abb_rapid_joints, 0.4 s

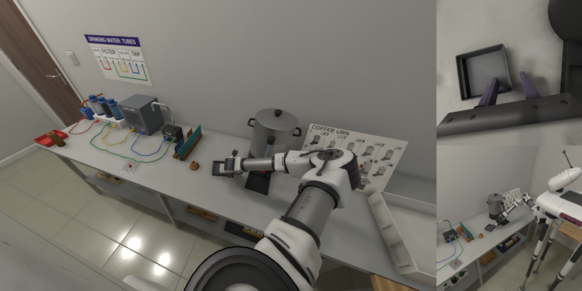R joints 31 98 -125 110 -133 46 -94, 768 148 25, 49 14 -86, 29 -96 1, 45. Torso joints 678. Base. Camera 248 29 716, 69 26 -68, 35 -94 0
MoveAbsJ [31.4,97.7,-124.6,110.1,-133.4,46.2,-93.9], vmax, fine, tool0;
g_MoveTo 44.8;
Set_torso [678.0];
Set_base [0.0,0.0,0.0];

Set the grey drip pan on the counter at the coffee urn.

MoveAbsJ [31.4,97.7,-124.6,110.0,-133.0,46.1,-94.1], vmax, fine, tool0;
g_MoveTo 4.8;
Set_base [0.1,0.1,0.0];
